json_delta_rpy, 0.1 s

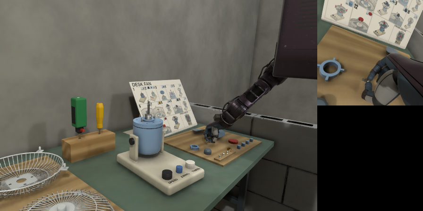R 397 -200 26, 10 17 -98, 88 -48 1, 0, tips 15 30 90, 16 47 92, 5 37 56, -8 35 50, -18 34 46. Base. Camera -21 635 363, 64 -74 -20, -75 -66 4

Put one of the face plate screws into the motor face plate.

{"arm": {"position": {"x": -3.6, "y": -0.2, "z": 2.7}, "rotation": {"roll": -2.2, "pitch": -0.6, "yaw": 3.1}}}
